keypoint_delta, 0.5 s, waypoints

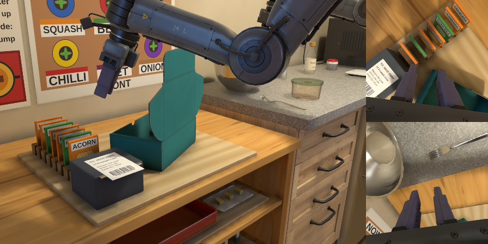R 304 131 1312, -19 98 5, 53 15 -83, 26. L -187 189 815, -39 92 0, 9 3 100, 36. Base. Camera 406, 0 31 95, 100 -1 0

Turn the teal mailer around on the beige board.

R500501499499499500499499500 L471581532651513477617517485 B500500500
